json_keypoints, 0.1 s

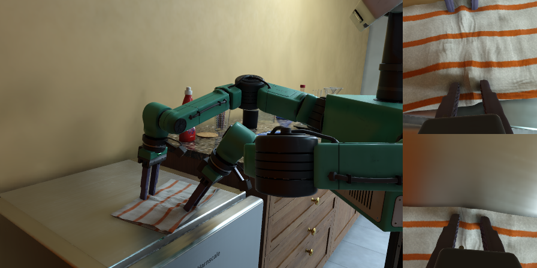R 533 -300 15, 12 -8 -99, -57 -82 -1, 29. L 414 -219 16, 43 -30 -85, -57 -82 0, 28. Camera 498 581 387, -12 -97 -22, -99 12 4
{"right": {"points": [518.8, -290.5, 133.7, 547.1, -279.7, 15.1, 519.5, -319.7, 14.8]}, "left": {"points": [363.0, -182.6, 118.6, 400.6, -238.5, 16.4, 428.1, -198.9, 16.3]}}

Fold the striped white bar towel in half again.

{"right": {"points": [519.7, -289.7, 127.8, 546.0, -281.4, 8.9, 520.7, -318.1, 9.0]}, "left": {"points": [363.9, -183.7, 114.4, 401.9, -237.2, 11.6, 427.1, -200.9, 11.5]}}
